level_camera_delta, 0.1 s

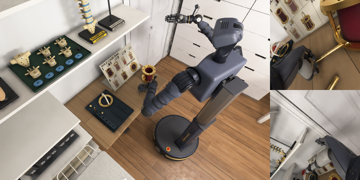R 299 685 1179, -85 4 -52, -51 9 85, 96, tips 15 -12 123, 21 106 124, 4 106 125, -13 107 122, -28 104 102. L 77 1234 848, 0 100 0, 90 0 -43, 0, tips 17 -35 106, 19 -55 108, 6 -45 64, -10 -42 57, -22 -41 52. Base. Camera 2058, 0 82 57, 100 0 0

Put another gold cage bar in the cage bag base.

R500500500t500500500 L500489500t501497498i500503498m500500501r500500500l501501500 B500500500
